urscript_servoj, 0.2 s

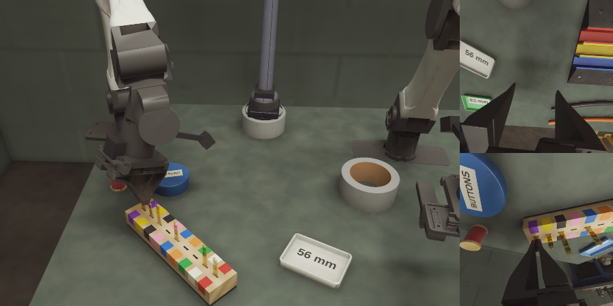R joints 28 4 114 53 111 67, 340 -178 59, 29 -25 -92, 65 76 0, 8. L joints 1 26 74 81 88 -2, 399 294 116, -1 -3 -100, 5 100 -3, 75. Camera 906 45 583, -80 -11 -59, -14 99 0
servoj([0.4867, 0.0728, 1.9854, 0.9325, 1.9379, 1.1710]) # right
rq_move(228) # right
servoj([0.0096, 0.4516, 1.2907, 1.4139, 1.5439, -0.0419]) # left
rq_move(0) # left

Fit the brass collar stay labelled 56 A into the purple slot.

servoj([0.4867, 0.0728, 1.9911, 0.9282, 1.9379, 1.1710]) # right
rq_move(177) # right
